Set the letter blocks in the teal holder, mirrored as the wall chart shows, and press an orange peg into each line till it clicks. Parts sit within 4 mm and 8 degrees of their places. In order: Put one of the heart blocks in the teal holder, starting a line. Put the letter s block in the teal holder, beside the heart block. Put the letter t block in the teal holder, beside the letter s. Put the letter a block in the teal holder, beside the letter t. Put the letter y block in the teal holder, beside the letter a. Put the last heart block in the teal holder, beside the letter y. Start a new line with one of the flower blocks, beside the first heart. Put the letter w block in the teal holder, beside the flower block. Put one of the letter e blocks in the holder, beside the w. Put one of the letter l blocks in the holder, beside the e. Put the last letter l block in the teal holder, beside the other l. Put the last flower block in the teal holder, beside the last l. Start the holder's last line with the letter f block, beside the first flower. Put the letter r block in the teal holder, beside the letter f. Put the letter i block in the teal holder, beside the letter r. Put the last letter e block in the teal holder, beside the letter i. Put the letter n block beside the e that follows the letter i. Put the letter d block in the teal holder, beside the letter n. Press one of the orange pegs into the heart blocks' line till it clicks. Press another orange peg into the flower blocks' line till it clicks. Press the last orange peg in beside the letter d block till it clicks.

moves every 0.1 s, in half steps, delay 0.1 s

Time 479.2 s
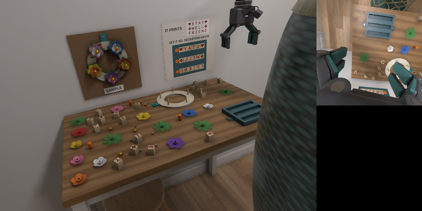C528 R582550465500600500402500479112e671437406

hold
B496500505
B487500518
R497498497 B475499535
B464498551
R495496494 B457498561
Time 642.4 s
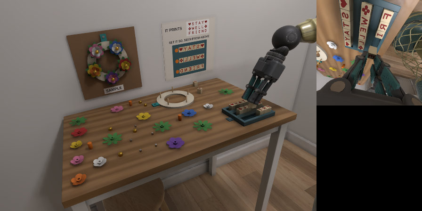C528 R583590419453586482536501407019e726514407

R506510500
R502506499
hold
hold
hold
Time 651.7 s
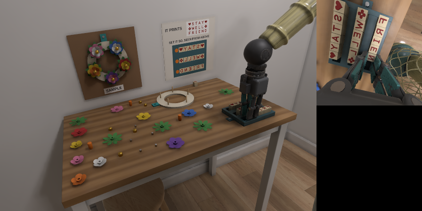C528 R579603416500600500538500407019e674472422

hold
hold
R500500500500500500512
hold
hold
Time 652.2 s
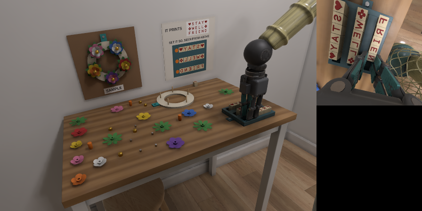C528 R579603416501600500538500407031e674472422

R499500498
R499496498
R500480500500502500500
R498460507500504503500
R487452532500512506500e530496486
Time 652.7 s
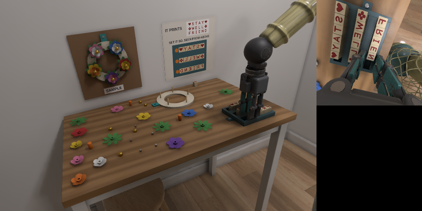C528 R579598418499600500536500407031e676470420

R475456560498520507500e522504495
R464472591496528508500e505512506
R459486610496534511500e492518515
R457492620497542513500e483520520
R455496621500546516500e478520521
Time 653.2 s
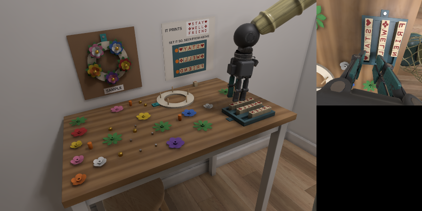C528 R569592445489599499505499400031e677474422

R455496621503550516500e475516521
R458496621504554517500e471512519
R458496621505556519500e466506515
R460498620508556519500e456500513
R460498620510558518500e445494512
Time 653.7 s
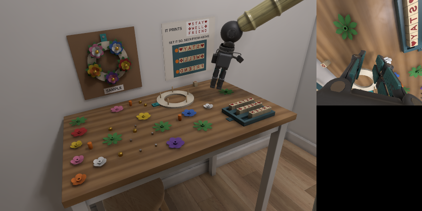C528 R559591474477597509461499408031e668477427

R460496620511558517500e434488511
R460496617514556514500e422484510
R462496613516554513500e411482506
R464498603515550511500
R468502589513548510500
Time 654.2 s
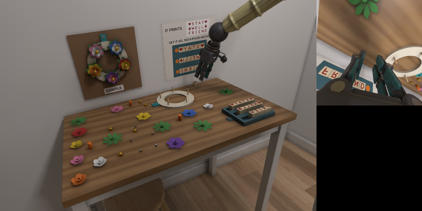C528 R548591507476591533419499442031e647474430

R474504574514544507500
R481510555514536504500e406482490
R489514533511530504500e420484489
R496516517510524502500e430482485
R498512507507514502500
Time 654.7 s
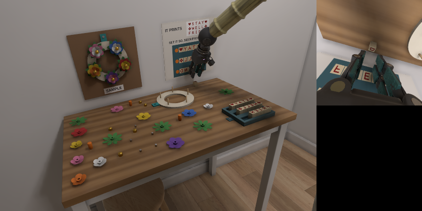C528 R544594518483587546406500466031e625471428

R499508498
R500504497
hold
hold
hold
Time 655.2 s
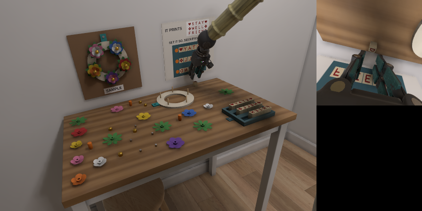C528 R544595518484587547405500468031e623470427

hold
R497510503
R495522504
R497530503
R500528500500502500500
R499520498
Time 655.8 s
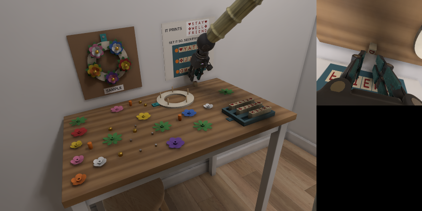C528 R544600519484587547405500468031e619473428

R499512498
R500506500
hold
hold
hold
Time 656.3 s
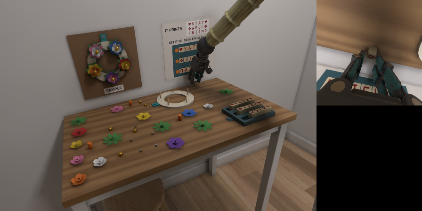C528 R544602519484587548405500469031e618473428

hold
R499498498500500500480
hold
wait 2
R500496500
R500478500
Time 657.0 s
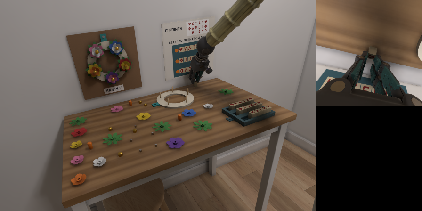C528 R544602519484587547405500469019e618473428

R502458496500498500500e525482492
R506440476500492500500e545468486
R513438453500484500500e559456477
R523454421500476500500e565446466
R531476393500468500500e571448464
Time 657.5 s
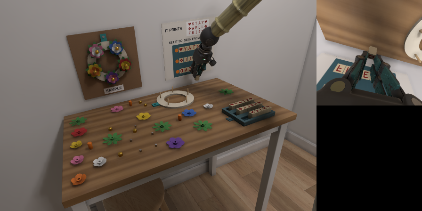C528 R548589506478586545410500456019e630463423

R536492381499460498500e581456466
R538498377499456498500e595472473
R535502374499450498500e614492483
R535502374497446500500e632512489
R535500374497442500500e648536496
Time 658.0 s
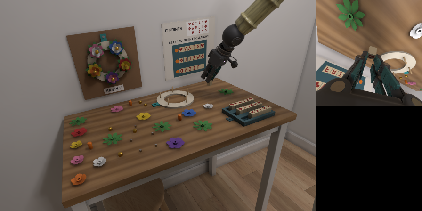C528 R556588477463586534434501425019e655455415

R535502374497440500500e661560499
R535502374498438501500e662580500
R537502375498438501500e655594498
R537500375499440498500e638598494
R537502375499442498500e620596491
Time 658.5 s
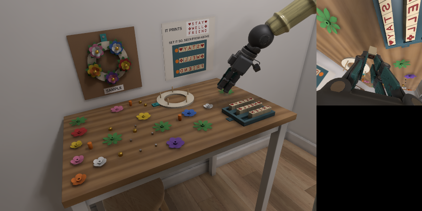C528 R567588440451587507488501401019e693473413

R534502385497446500500e598588489
R532502398497448500500e576576491
R526506416497454500500e556568495
R520510434499460498500e534552500
R512514456499468498500e515538506
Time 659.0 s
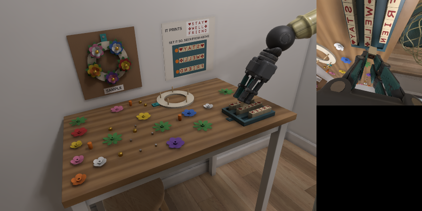C528 R574589418452587487527501404019e712492411

R507514474499476498500e506524508
R504512486497486500500e501516507
R502508496
hold
hold
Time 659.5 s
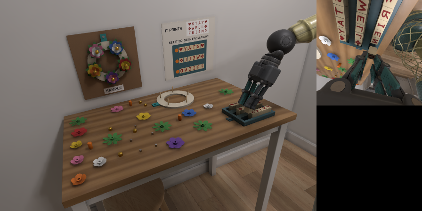C528 R576592415453586481538500407019e713495412

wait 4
R497500500
hold
hold
hold
R499512498501500502500
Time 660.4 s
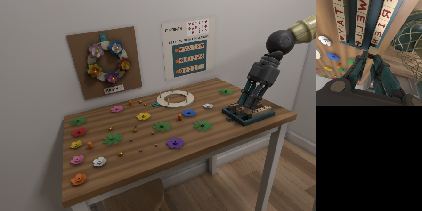C528 R575592415454586481538500407019e712495413

R499524498
R500530500
R500528500
R502522499
R504516502
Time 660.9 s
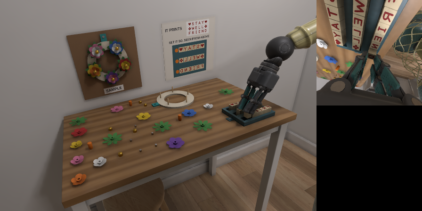C528 R575598415453586481538500407019e710496415

R504512502
R500510500
hold
hold
R499502498498500501510
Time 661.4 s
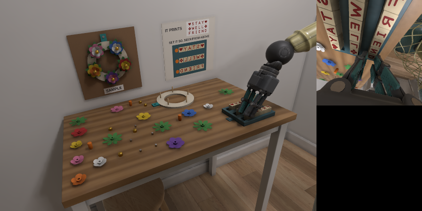C528 R576600415453586481538501407019e710496415

R500502500498500501508
hold
hold
R499494498
R499478498502500499500
